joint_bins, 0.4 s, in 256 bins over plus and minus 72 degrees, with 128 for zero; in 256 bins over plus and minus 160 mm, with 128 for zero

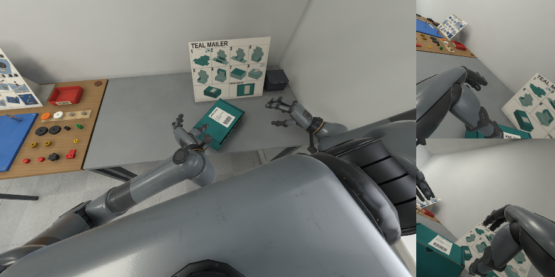R joints 0 113 -77 121 63 77 1, 351 -396 988, 67 46 -58, 50 29 81, 79, tips 17 -1 124, 28 95 125, 6 94 125, -13 40 67. L joints 22 25 -68 133 140 96 -36, 413 -70 1004, 70 -58 -41, -63 -78 1, 90, tips 16 7 123, 28 -100 125, 6 -100 125, -17 -100 121. Torso joints 723. Base. Head -20 63. Camera 110 -22 1458, 43 -16 -89, -34 -94 0

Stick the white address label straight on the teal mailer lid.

128 130 128 127 127 131 131 210 128 128 128 128 128 128 128 128 128 128 128 128 126 137 129 138 127 132 128 240 128 128 128 128 128 128 128 128 128 128 128 128 128 128 128 128 128 128
